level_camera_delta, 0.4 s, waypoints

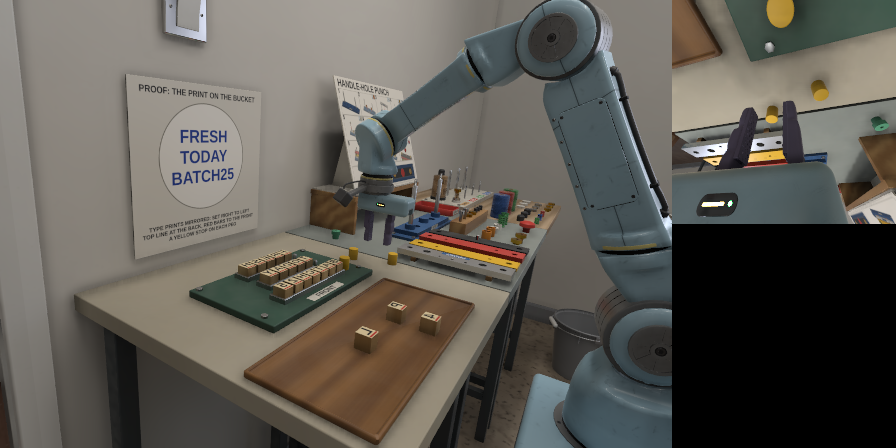R 88 224 792, 0 100 0, -84 0 54, 31. Camera 291, 2 25 97, 100 -8 0

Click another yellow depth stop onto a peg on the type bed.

R540513532500500500500
